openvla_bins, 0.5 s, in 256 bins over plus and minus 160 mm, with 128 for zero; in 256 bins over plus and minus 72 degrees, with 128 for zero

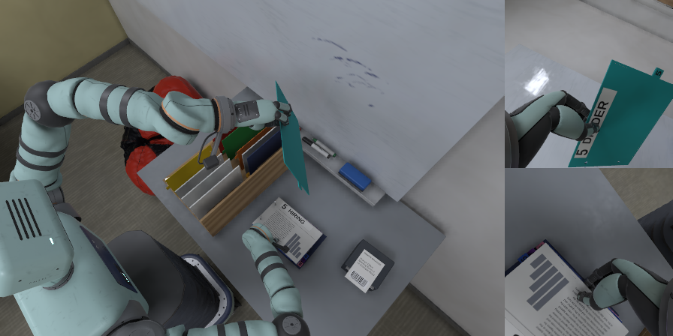R 82 260 1073, 55 -18 81, -41 79 45, 4, tips 14 33 104, 18 50 106, 4 48 106. L 58 -93 604, 55 4 83, -81 29 52, 0, tips 13 -35 104, 18 -44 105, 3 -45 105. Base. Camera 1872, -8 -45 -89

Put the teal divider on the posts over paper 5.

113 142 117 138 136 123 68 127 120 129 128 133 128 128 136 128 128 128 128 128 128 128 0 128 128 128 128 128 128 128 128 128 128 128 128
